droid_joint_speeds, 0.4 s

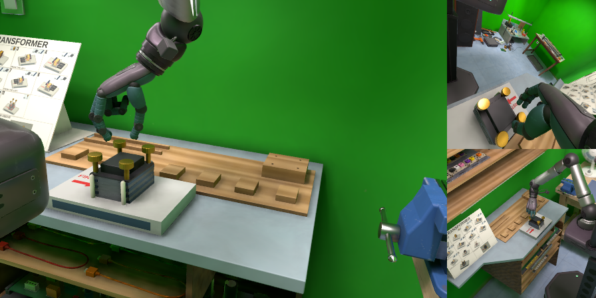R joints 24 48 26 95 14 61 -131, 468 51 136, 1 0 -100, -48 88 0, 34, tips 15 23 124, 23 71 126, 6 71 125, -10 40 66, -21 39 60. Torso joints 827. Base. Camera -103 -341 361, 89 29 -34, 33 -94 6

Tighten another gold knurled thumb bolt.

[-0.45, 0.25, 0.11, -0.47, -0.95, 0.80, -0.97, 0.65, 0.000, 0.000, 0.000, 0.000, 0.000, 0.000, 0.000, 0.000, 0.000, 0.000, 0.000, 0.000, 0.000, 0.000, 0.000, 0.000, 0.000, 0.000, 0.000]
